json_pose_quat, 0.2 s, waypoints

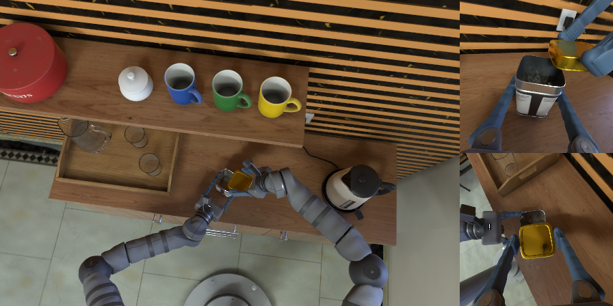R 637 70 156, 9 50 -86, 94 -32 -8, 80. L 644 119 59, 86 -35 -36, -38 -93 0, 73. Camera 384 75 1405, 27 4 -96, 18 -98 1
{"right": {"position": [0.637, 0.070, 0.156], "rotation": [0.186, -0.789, -0.554, -0.190], "gripper": 0.080}, "left": {"position": [0.644, 0.119, 0.059], "rotation": [0.110, 0.809, -0.158, 0.556], "gripper": 0.073}}

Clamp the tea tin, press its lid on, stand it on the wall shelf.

{"right": {"position": [0.646, 0.110, 0.154], "rotation": [0.178, -0.804, -0.534, -0.191], "gripper": 0.070}, "left": {"position": [0.643, 0.119, 0.059], "rotation": [0.109, 0.809, -0.159, 0.556], "gripper": 0.063}}
